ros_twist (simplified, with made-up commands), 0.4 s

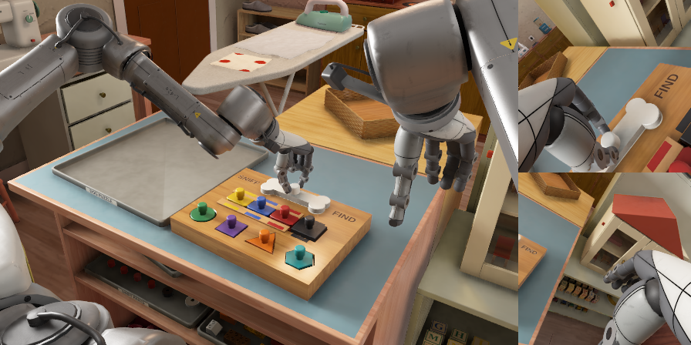R 528 -322 291, 0 0 -100, 100 0 0, 104, tips 9 -10 133, 25 112 135, 7 113 135, -11 113 131. L 704 29 74, 5 -1 -100, -98 19 -5, 8, tips 16 -34 134, 17 -67 135, 7 -48 71, -11 -45 63. Camera 33 -536 611, 61 61 -50, 71 -70 1

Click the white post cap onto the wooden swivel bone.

right_twist: {linear: {x: -0.001, y: 0.001, z: 0.001}, angular: {x: 0.00, y: 0.00, z: 0.00}}
right_gripper: {position: 0.104}
right_thumb: {thumb_x: 0.000, thumb_y: 0.000, thumb_z: 0.000}
right_index: {index_x: 0.000, index_y: 0.000, index_z: 0.000}
right_middle: {middle_x: 0.000, middle_y: 0.000, middle_z: 0.000}
right_ring: {ring_x: 0.000, ring_y: 0.000, ring_z: 0.000}
left_twist: {linear: {x: -0.001, y: 0.001, z: -0.023}, angular: {x: 0.00, y: 0.00, z: 0.00}}
left_gripper: {position: 0.000}
left_thumb: {thumb_x: 0.008, thumb_y: -0.047, thumb_z: -0.033}
left_index: {index_x: 0.011, index_y: 0.044, index_z: -0.033}
left_middle: {middle_x: 0.000, middle_y: -0.001, middle_z: -0.006}
left_ring: {ring_x: 0.000, ring_y: -0.002, ring_z: -0.004}
